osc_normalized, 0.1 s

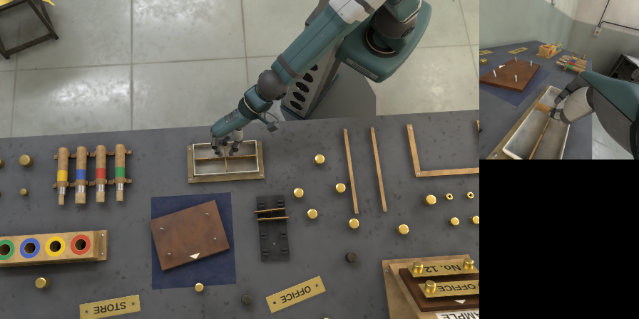R -109 -605 65, 26 -42 -87, -75 -65 9, 6, tips 15 32 124, 16 62 125, 7 43 74. Base. Camera 112 -864 1207, -15 22 -96, 81 58 1

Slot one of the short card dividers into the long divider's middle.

[0.004, 0.006, 0.005, 0.031, 0.076, 0.079, 0.89, 0.000, 0.000, 0.000, 0.000, 0.000, 0.000, 0.000, 0.000, 0.000, 0.000, 0.000, 0.000]
